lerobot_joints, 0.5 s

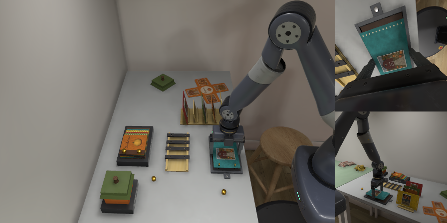R joints 19 46 108 0 26 65, 400 -120 33, 0 0 -100, -100 -9 0, 98. Torso joints 521. Base. Camera 475 604 869, 15 -74 -66, -99 -16 -5
{"j1.pos": 19.5, "j2.pos": 45.8, "j3.pos": 108.3, "j4.pos": -0.1, "j5.pos": 25.6, "j6.pos": 65.2, "grip.pos": 89, "t1.pos": 521.2, "forward.pos": 0.0, "left.pos": 0.0, "turn_left.pos": 0.0}

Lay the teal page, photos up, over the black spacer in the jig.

{"j1.pos": 19.4, "j2.pos": 47.2, "j3.pos": 108.2, "j4.pos": -0.1, "j5.pos": 24.4, "j6.pos": 65.3, "grip.pos": 95, "t1.pos": 521.2, "forward.pos": 0.0, "left.pos": 0.0, "turn_left.pos": 0.0}
